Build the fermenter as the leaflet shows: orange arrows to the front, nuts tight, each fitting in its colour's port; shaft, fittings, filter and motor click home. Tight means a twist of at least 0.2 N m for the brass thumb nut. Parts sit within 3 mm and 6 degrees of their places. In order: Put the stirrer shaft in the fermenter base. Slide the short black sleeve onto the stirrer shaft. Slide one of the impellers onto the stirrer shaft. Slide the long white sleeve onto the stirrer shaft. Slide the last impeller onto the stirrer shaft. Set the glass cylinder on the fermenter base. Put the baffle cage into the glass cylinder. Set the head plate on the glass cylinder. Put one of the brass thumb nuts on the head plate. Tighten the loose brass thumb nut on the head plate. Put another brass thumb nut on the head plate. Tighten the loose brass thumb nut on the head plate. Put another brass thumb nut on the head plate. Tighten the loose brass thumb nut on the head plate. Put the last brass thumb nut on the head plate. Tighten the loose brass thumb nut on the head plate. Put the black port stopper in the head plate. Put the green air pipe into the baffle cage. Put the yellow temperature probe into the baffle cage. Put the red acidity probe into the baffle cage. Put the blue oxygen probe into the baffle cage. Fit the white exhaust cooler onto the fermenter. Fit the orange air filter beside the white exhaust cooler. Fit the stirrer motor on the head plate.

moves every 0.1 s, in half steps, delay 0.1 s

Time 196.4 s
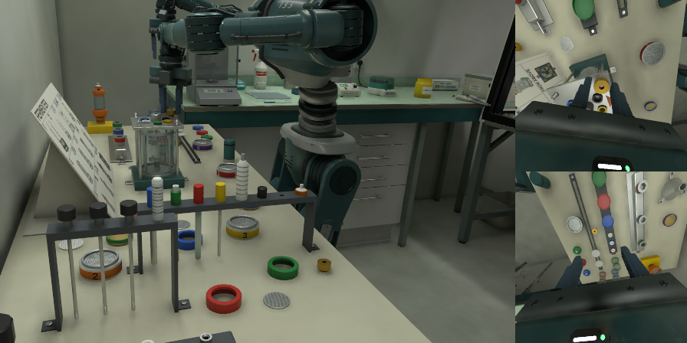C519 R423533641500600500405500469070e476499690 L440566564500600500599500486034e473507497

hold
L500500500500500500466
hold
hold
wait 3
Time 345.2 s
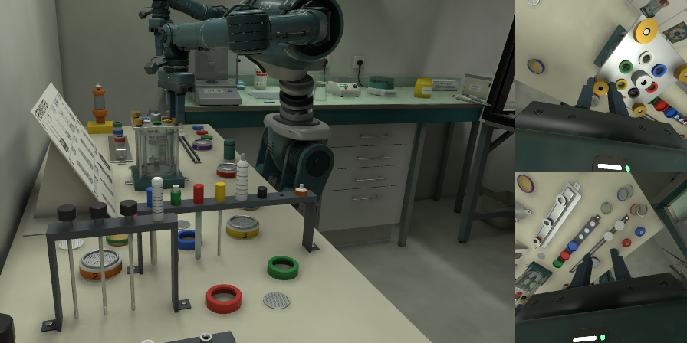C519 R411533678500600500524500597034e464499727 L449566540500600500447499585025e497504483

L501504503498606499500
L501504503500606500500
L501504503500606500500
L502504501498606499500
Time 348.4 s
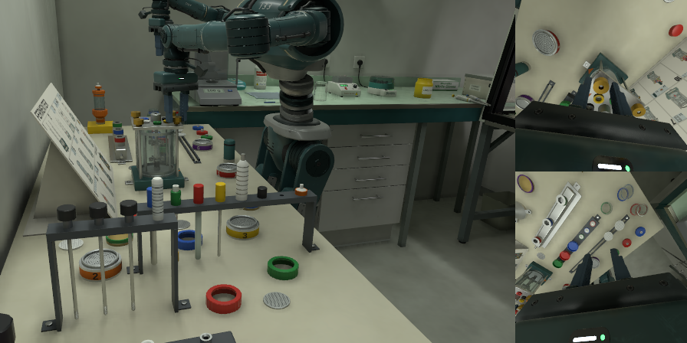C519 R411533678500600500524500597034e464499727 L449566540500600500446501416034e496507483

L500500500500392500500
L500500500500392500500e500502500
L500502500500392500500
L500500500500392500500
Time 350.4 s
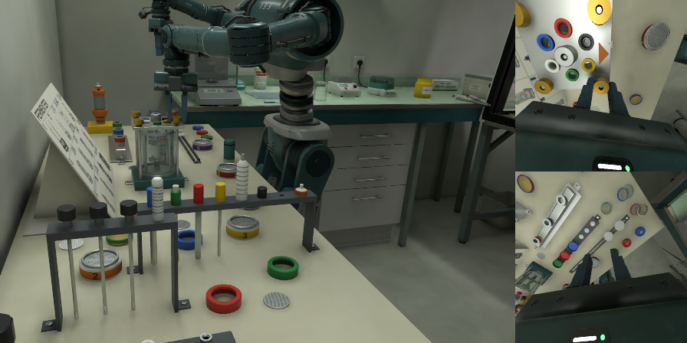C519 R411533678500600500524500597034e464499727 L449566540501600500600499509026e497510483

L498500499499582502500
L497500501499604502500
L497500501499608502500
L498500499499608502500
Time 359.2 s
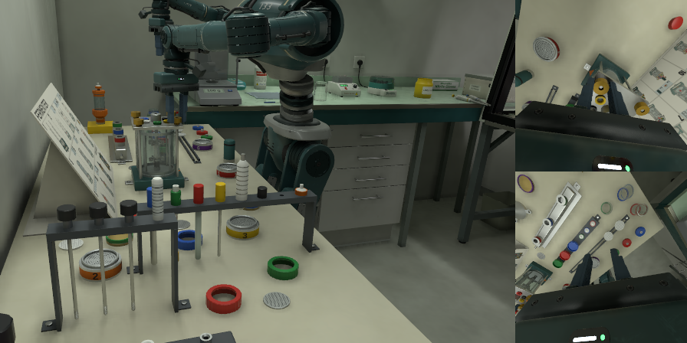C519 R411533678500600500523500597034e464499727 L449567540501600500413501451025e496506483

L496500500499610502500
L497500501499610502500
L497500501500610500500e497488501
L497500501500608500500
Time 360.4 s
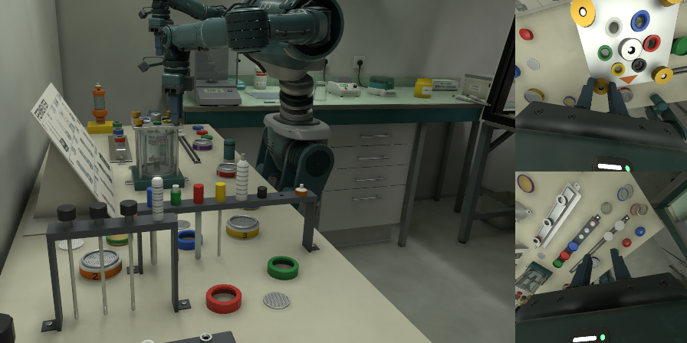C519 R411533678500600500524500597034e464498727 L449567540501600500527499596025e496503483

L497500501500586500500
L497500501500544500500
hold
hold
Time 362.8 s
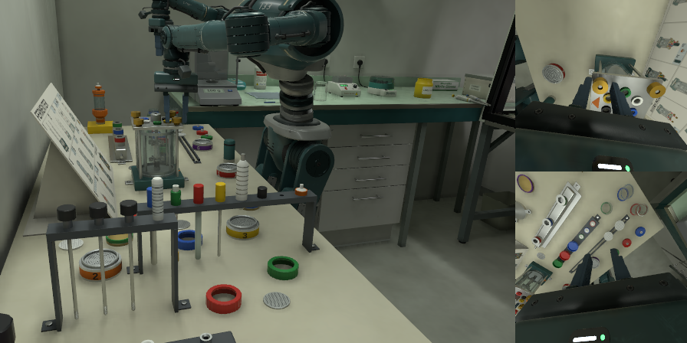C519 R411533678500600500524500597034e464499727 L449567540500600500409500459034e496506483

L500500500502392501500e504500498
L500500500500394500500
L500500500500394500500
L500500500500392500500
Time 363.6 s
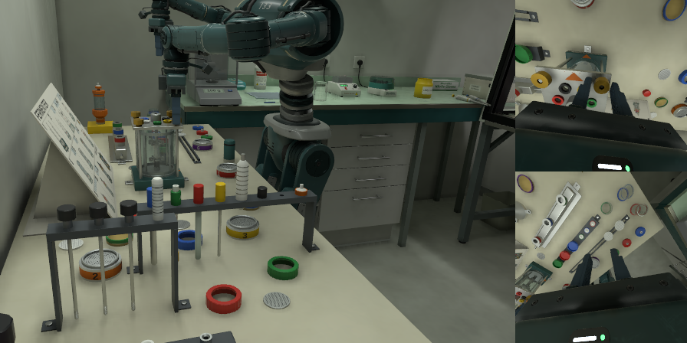C519 R411533678500600500524500597034e464499727 L449567540500600500541500409034e497508483

L500500500500392500500
L500500500500392500500
L500500500502392501500e499500502
L500500500502392501500
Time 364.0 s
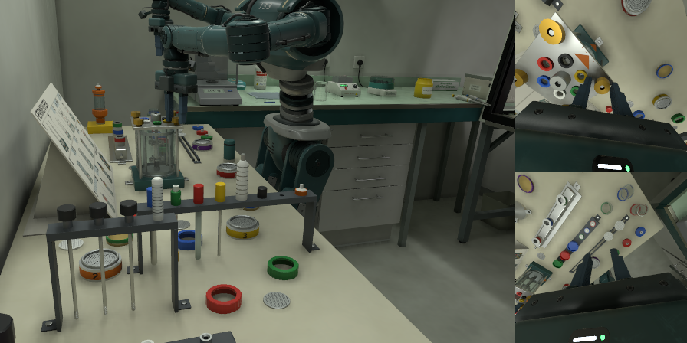C519 R411533678500600500524500597034e464499727 L449567540500600500594500465034e497509483

L500500500500400500500
L500500500501436498500
hold
L500500500500496500500
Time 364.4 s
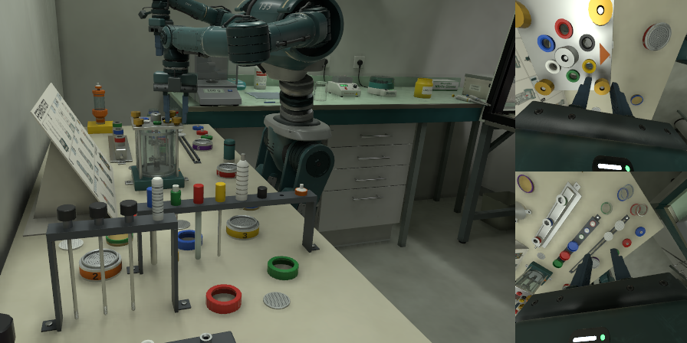C519 R411533678500600500524500597034e464500727 L449567540500600501599499512034e497510483

hold
hold
L500500500500500500466
hold
hold
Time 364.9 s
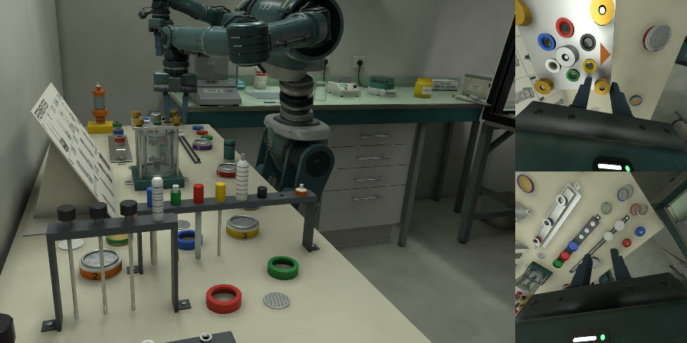C519 R411533678500600500524500597034e464500727 L449567540501600500599499512026e497510483

hold
L496500500500508500500
L496500500499544502500
L496500500499584502500
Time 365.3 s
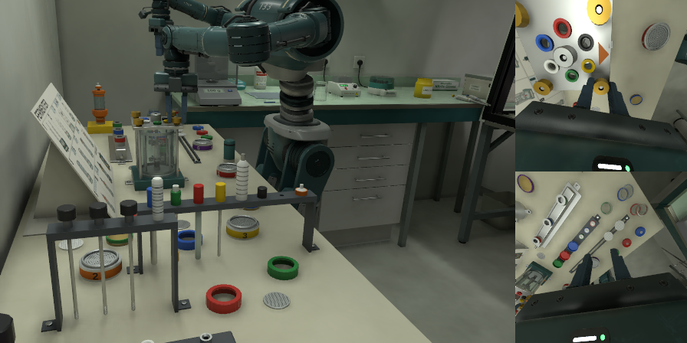C519 R411533678500600500524500597034e464500727 L449567540501600500600499500026e497510483

L496500500499604502500
L496500500499608502500
L496500500499608502500
L496500500499610502500e497488501
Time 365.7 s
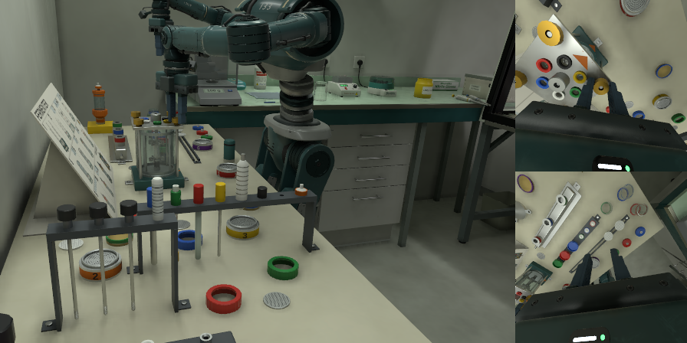C519 R411533678500600500524500597034e464500727 L449567540501600500573500431026e497509483

L496500500499610502500
L496500500499610502500
L496500500499610502500
L496500500499608502500
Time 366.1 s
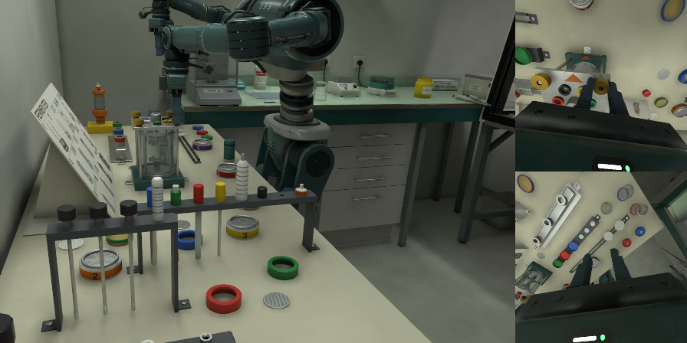C519 R411533678500600500524500597034e464499727 L449567540501600500502500400026e497508483

L495500501499608502500
L495500501499610502500
L495500501499610502500e497490501
L495500501499610502500
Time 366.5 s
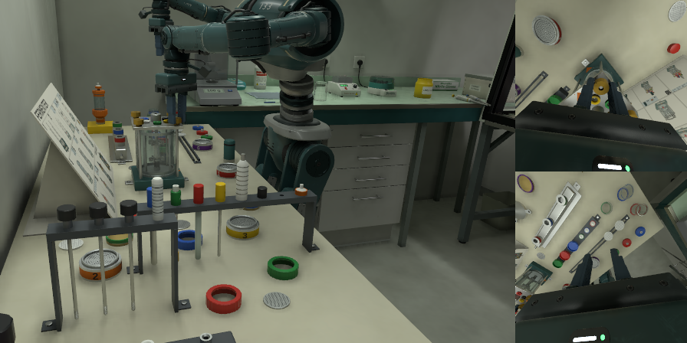C519 R411533678500600500524500597034e464499727 L449567540501600500431501428026e496507483

L495500501499610502500
L495500501500610500500
L495500501500608500500
L496500502499608502500
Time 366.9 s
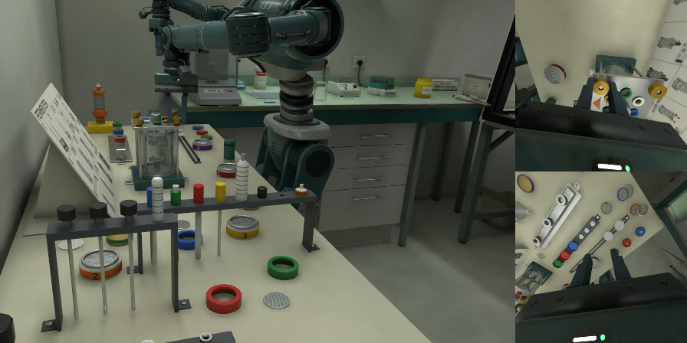C519 R411533678500600500524500597034e464499727 L449567540501600500400501497026e496506483

L496500502500610500500
L496500502500610500500e498488499
L496500502500610500500
L497500501500610500500
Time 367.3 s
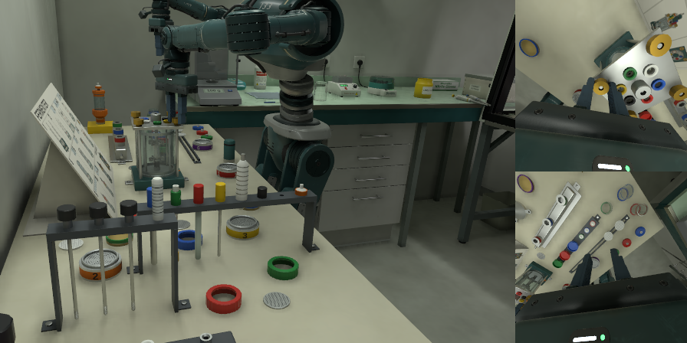C519 R411533678500600500524500597034e464499727 L449567540501600500428500569026e496504483

L497500501500610500500
L497500501500610500500
L497500501500610500500
L497500501500608500500
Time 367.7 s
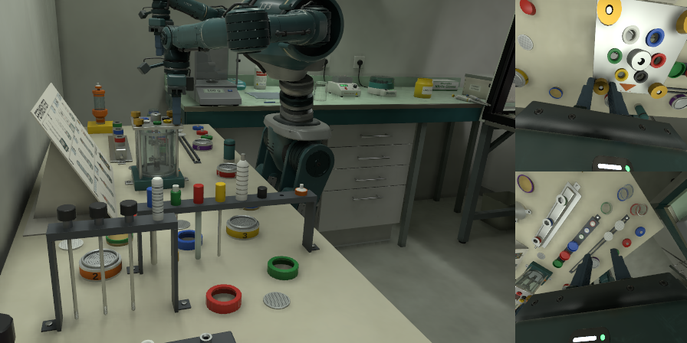C519 R411533678500600500524500597034e464499727 L449567540500600500498500600026e496504483

L497500501500608500500
L497500501500602500500e496492502
L497500501500566500500
L497500501500526500500
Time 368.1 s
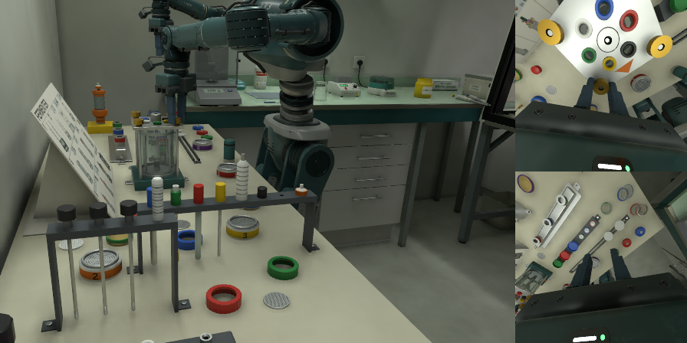C519 R411533678500600500524500597034e464499727 L449567540500600500559499580026e496503483

L497500501500506500500
hold
L497500501500500500510
L497500501500500500508
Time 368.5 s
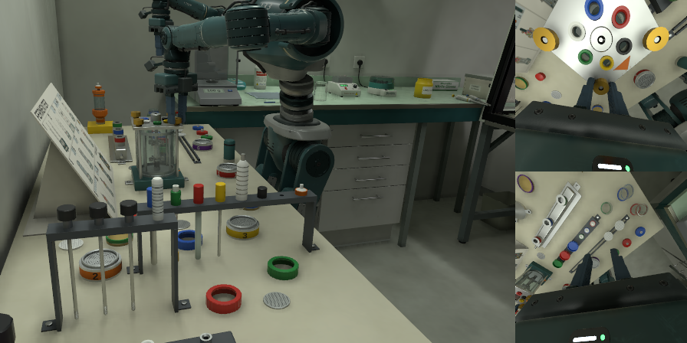C519 R411533678500600500524500597034e464499727 L449567540500600501561499579030e496503483

hold
hold
L500500500500494500500
L500500500500456500500
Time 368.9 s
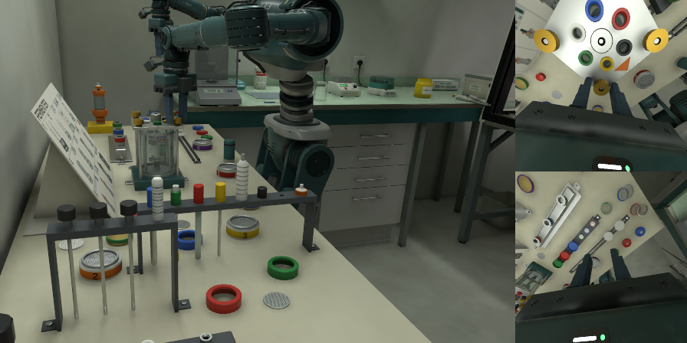C519 R411533678500600500524500597034e464499727 L449567540500600500560499580034e496503483

L500500500500416500500
L500500500500396500500
L500500500500394500500e500502500
L501500498500392500500
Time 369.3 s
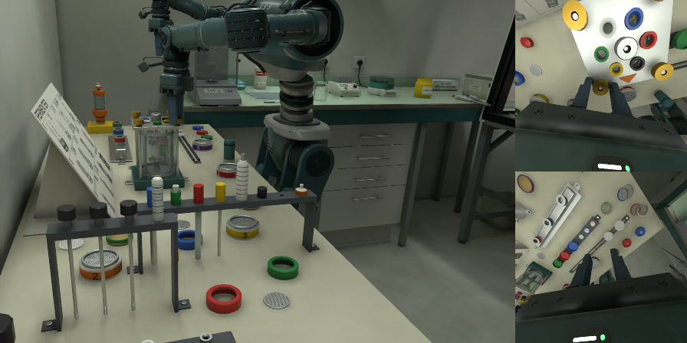C519 R411533678500600500524500597034e464499727 L449567540500600500497500600034e496504483

L500500500500392500500
L500500500502392501500e504502498
L500500500502392501500
L500500500500392500500
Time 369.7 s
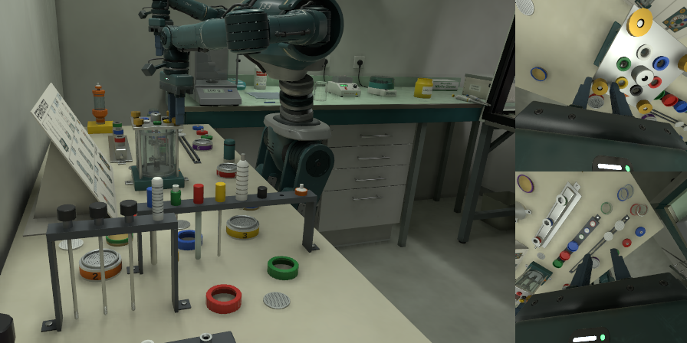C519 R411533678500600500524500597034e464499727 L449567540500600501427500568034e496505483

L500500500500392500500
L498500499500392500500e501498498
L500500500500392500500
L500500500500392500500
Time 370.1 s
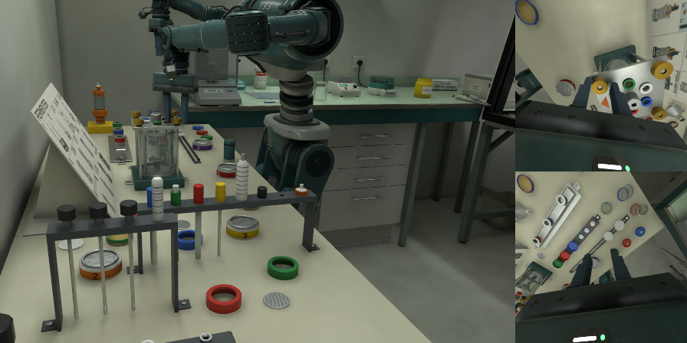C519 R411533678500600500524500597034e464499727 L449567540500600500400500496034e496505483

L500500500502394501500
L500500500502394501500
L500500500500392500500
L500500500500392500500e500502500
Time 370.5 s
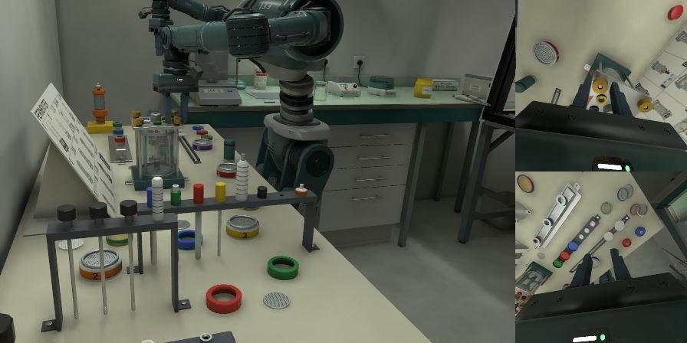C519 R411533678500600500524500597034e464499727 L449567540500600500431500427034e496507483

L500500500500392500500
L500500500502392501500
L500500500503392499500
L500500500501392498500e500504500
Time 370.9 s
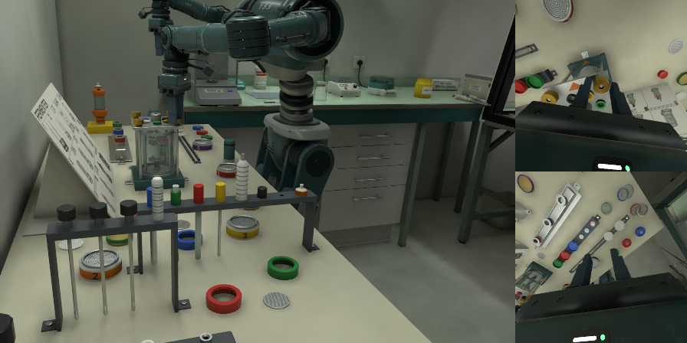C519 R411533678500600500524500597034e464499727 L449567540500600501503501400034e497508483

L500500500500392500500
L500500500500392500500
L500500500500392500500
L500500500500392500500e500502500
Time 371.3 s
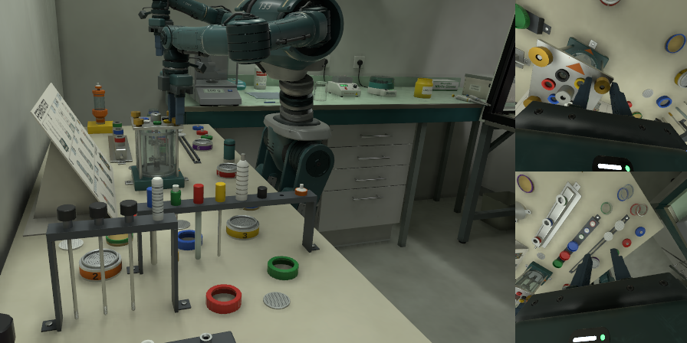C519 R411533678500600500524500597034e464499727 L449567540500600501573500432034e497509483

L500500500500392500500
L500500500500392500500
L500500500501400498500
L499500502502436501500
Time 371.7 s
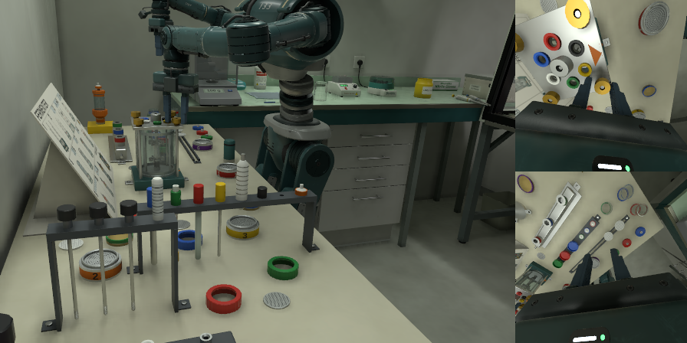C519 R411533678500600500524500597034e464499727 L449567540500600500600500501034e497511483

L500500500500476500500
hold
L500500500
L500500500500500500466
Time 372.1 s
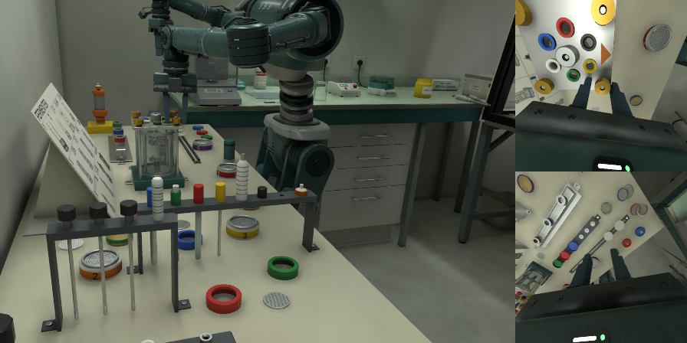C519 R411533678500600500524500597034e464499727 L449567540500600500599500512034e497511483

hold
L500500500
hold
L496500500500508500500
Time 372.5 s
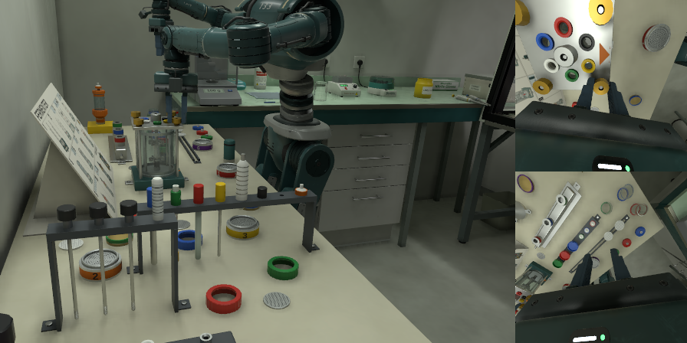C519 R411533678500600500524500597034e464499727 L449567540501600500599499512025e497511483

L496500500500546500500e498490499
L496500500499586502500
L496500500499608502500
L496500500500612500500
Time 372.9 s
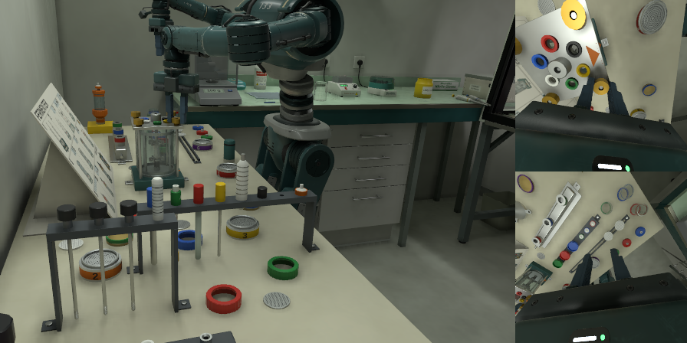C519 R411533678500600500524500597034e464499727 L449567540501600500593499462025e497509483

L496500500500612500500
L496500500499612502500
L496500500499614502500
L496500500499614502500e498486499
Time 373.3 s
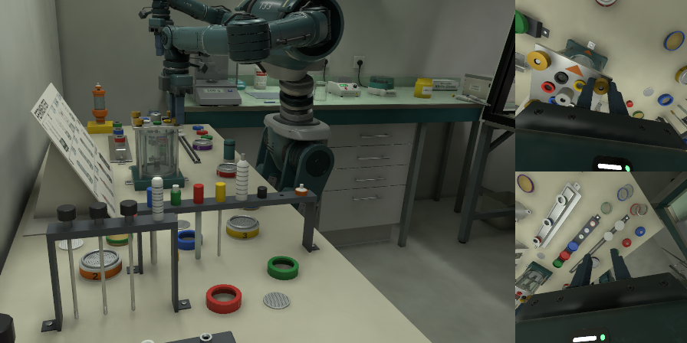C519 R411533678500600500524500597034e464499727 L450567540501600500537500407025e497509483

L495500501499614502500
L495500501500614500500
L495500501500614500500
L495500501501612503500
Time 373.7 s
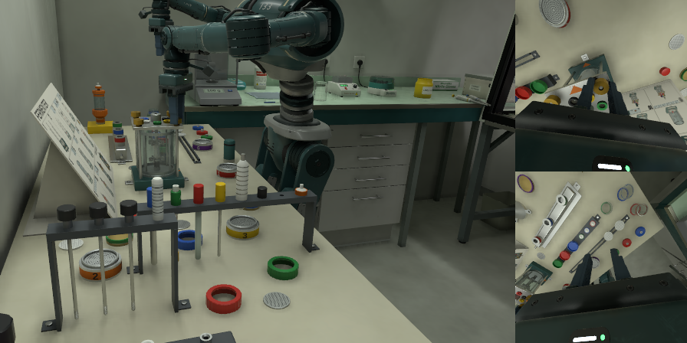C519 R411533678500600500524500597034e464499727 L450567540501600500457501410025e496507483

L495500501501612503500
L495500501501614503500
L495500501502614501500
L495500501500614500500e498488499
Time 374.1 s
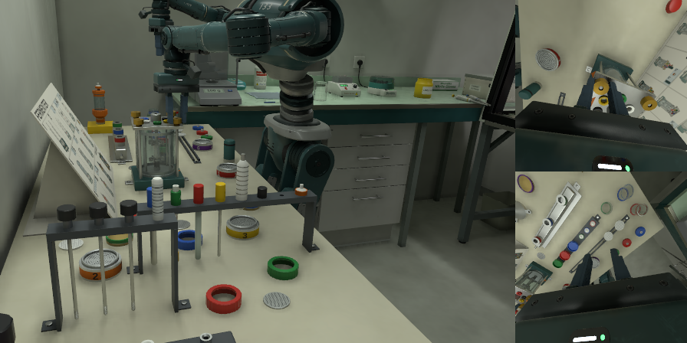C519 R411533678500600500524500597034e464499727 L449567540501600500405501469025e496507483

L495500501499614502500
L496500502500614500500
L496500502500612500500
L496500502502612501500
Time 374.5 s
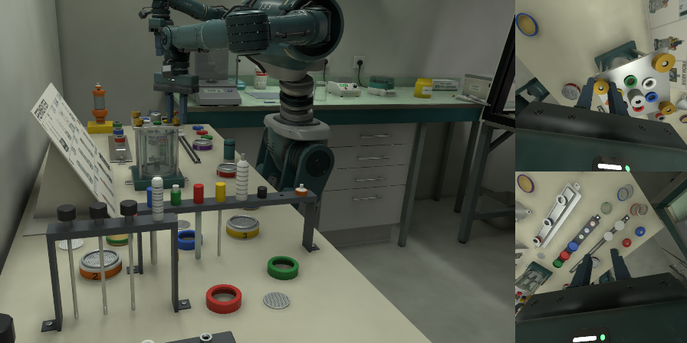C519 R411533678500600500524500597034e464499727 L449567540501600500412501547025e496505483

L496500502500614500500
L496500502500614500500
L497500501500614500500e496492502
L497500501500614500500
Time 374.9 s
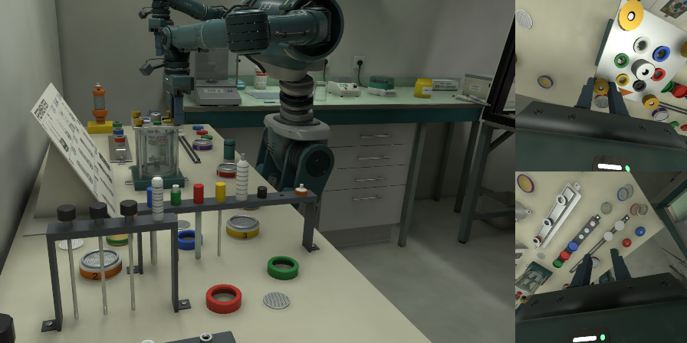C519 R411533678500600500524500597034e464499727 L449567540501600500474500596025e496504483

L497500501500614500500
L499500502500608500500
L500500500500572500500
hold
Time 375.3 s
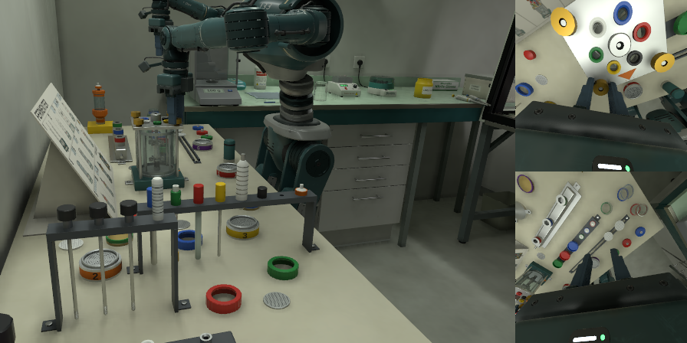C519 R411533678500600500524500597034e464499727 L449567540501600500541499591026e496504483

hold
hold
L500500500499524502500
L500500500499542502500
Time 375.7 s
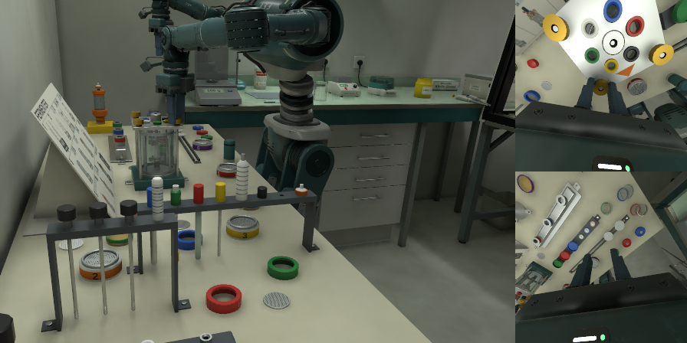C519 R411533678500600500524500597034e464499727 L449567540500600500547500588025e496504483

L501500498500534500500
hold
hold
hold
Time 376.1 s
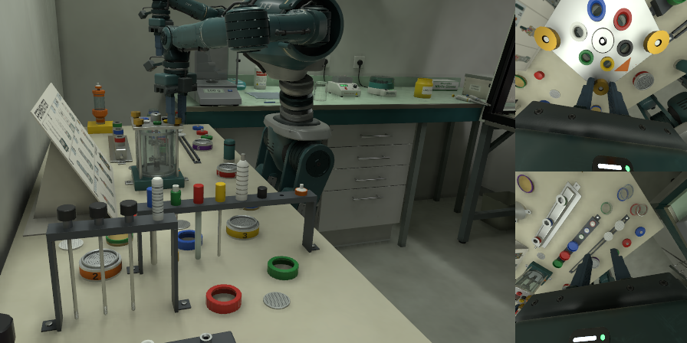C519 R411533678500600500524500597034e464499727 L449567540500600501559499581026e496504483

L498500499500504500510
L498500499500504500508
hold
hold
hold
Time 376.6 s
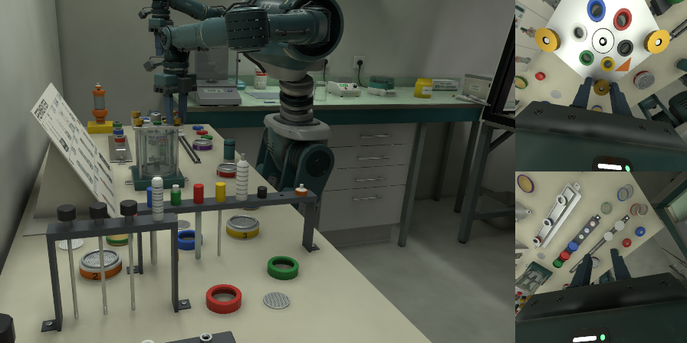C519 R411533678500600500524500597034e464499727 L449567540500600501560499580034e496504483

hold
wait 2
L500476500500498500504e501482498
L499452502500492500500
L496452511500472500500
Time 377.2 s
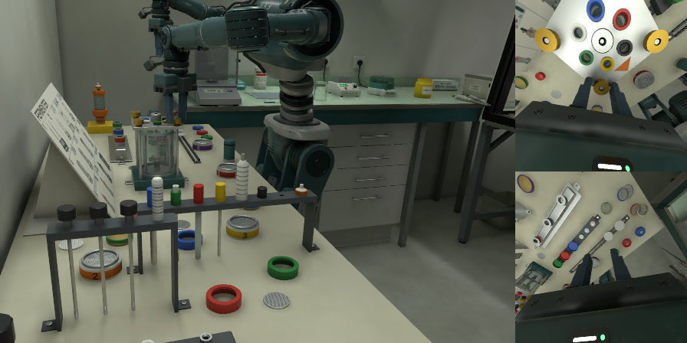C519 R411533678500600500524500597034e464499727 L449564540500600501559499580037e496500483

L494468522500450500500
L490480529500438500500
L489488531500432500500
L488494532500430500500
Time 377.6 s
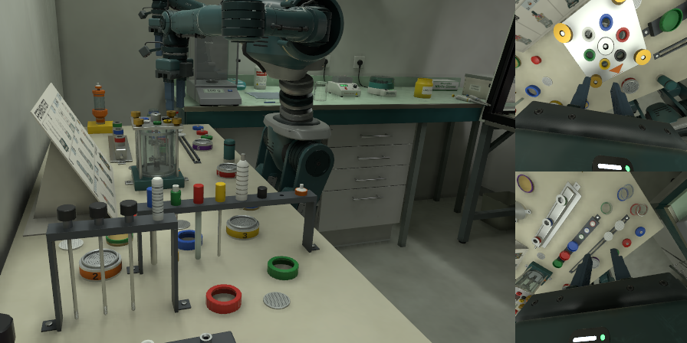C519 R411533678500600500524500597034e464499727 L447557545500600500527500596038e491499486

L488496532500428500500e470492524
L488496532500428500500e474488520
L488494532502428501500
L491496532500430500500
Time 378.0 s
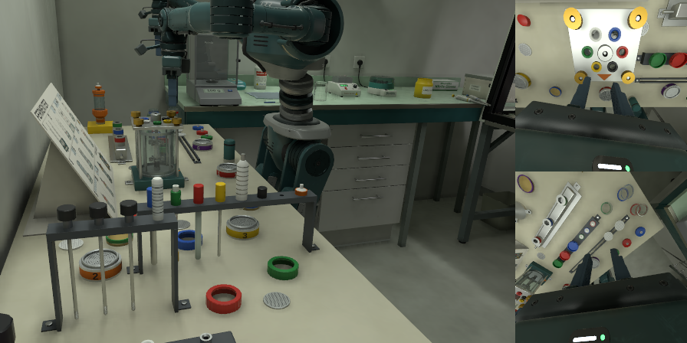C519 R411533678500600500524500597034e464500727 L444556552500600500475500597038e485497491

L491494532500430500500
L488496532500430500500
L488498532502430501500
L490500529502436501500
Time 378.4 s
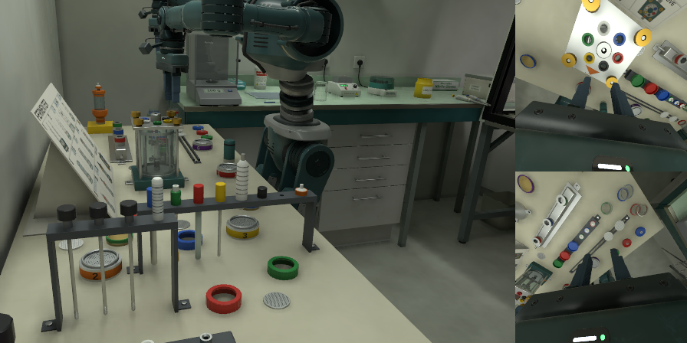C519 R411533678500600500524500597034e464499727 L442555559500600500431500572038e480497496

L493502524500446500500
L495508516500462500500
L497512510500476500500
L497510505
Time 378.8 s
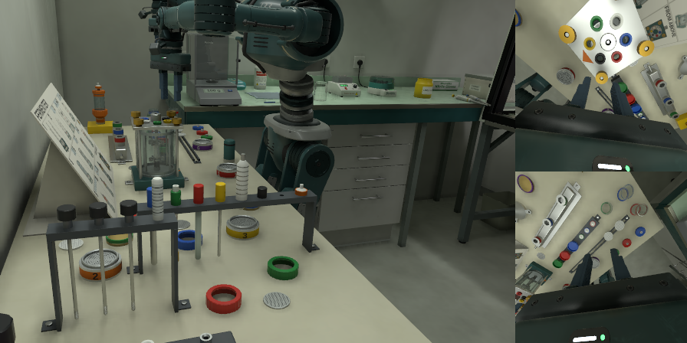C519 R411533678500600500524500597034e464500727 L441556563500600500410500544038e477498499

hold
hold
hold
hold
L503522499
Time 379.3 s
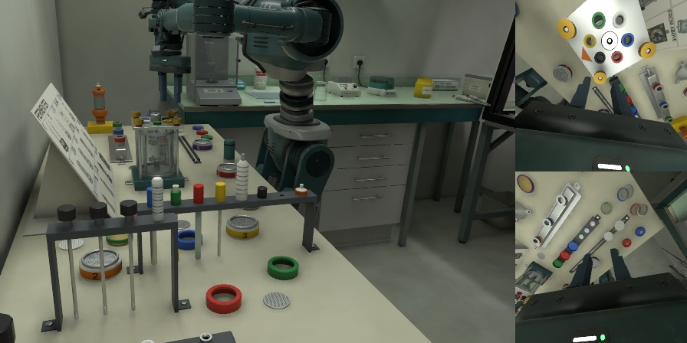C519 R411533678500600500524500597034e464499727 L440557564500600500409500542038e477498499

L504542500
L504546500502500501500
L500536500
L500522500
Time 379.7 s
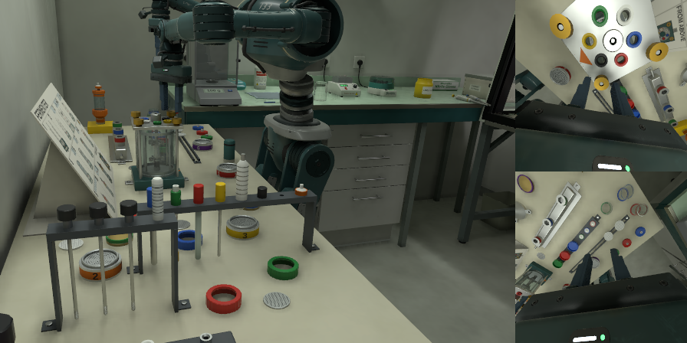C519 R411533678500600500524500597034e464500727 L441566564500600501409500542038e477503499

hold
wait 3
L500498500500500500462
hold
hold
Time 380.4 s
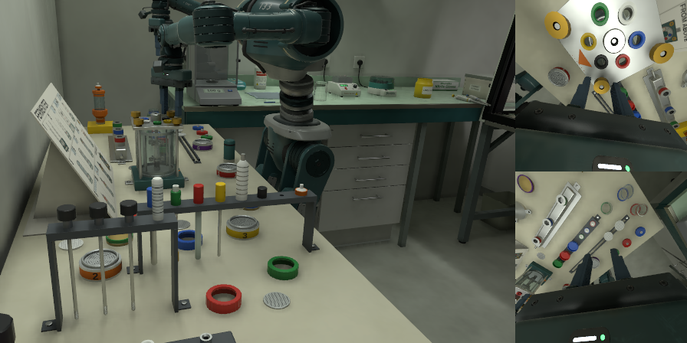C519 R411533678500600500524500597034e464499727 L441567564500600501409500542033e477503499

hold
hold
hold
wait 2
L501500498498534499500
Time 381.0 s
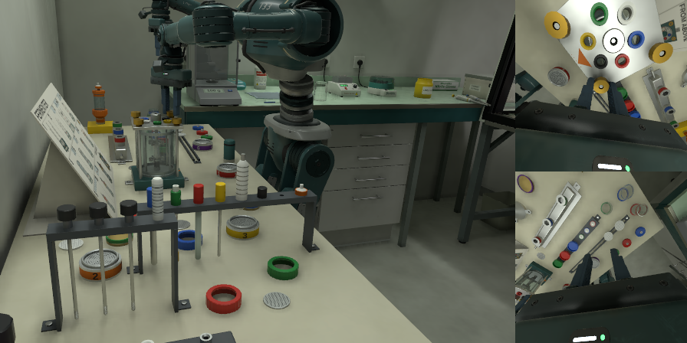C519 R411533678500600500524500597034e464499727 L441567564500600501409499542026e477503499

L501500498497570501500e497488501
Re501498498 L501500498497588501500
L503500499498590499500
L503500499498590499500
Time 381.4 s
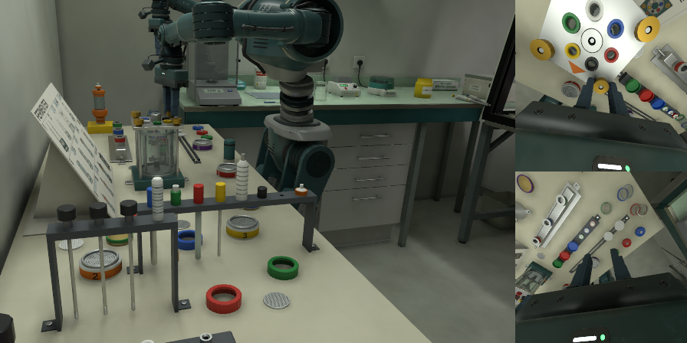C519 R411533678500600500524500597034e464499727 L441566564499600500445500583026e477501499

L503502499500582500500
L502502497500556500500
hold
hold
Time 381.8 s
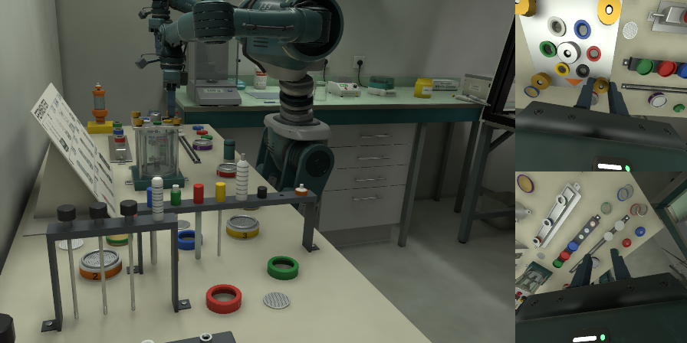C519 R411533678500600500524500597034e464499727 L441567564499600501480499598026e477501499

L501500498498502499500
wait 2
L502500497498522499500
L502500497498540499500
L502500497498532499500
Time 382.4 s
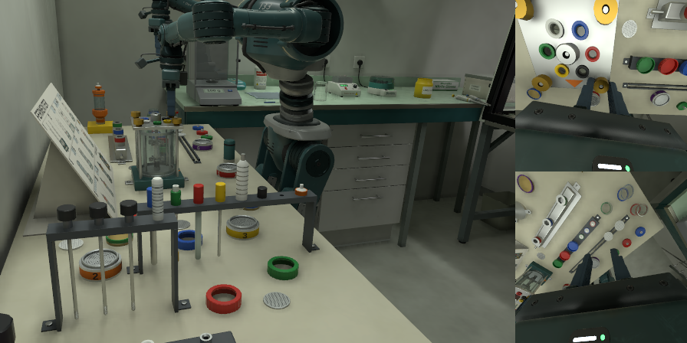C519 R411533678500600500524500597034e464499727 L441567564500600500491500600026e477501499

L501500498500514500500
hold
L499500497
L499500497500504500500
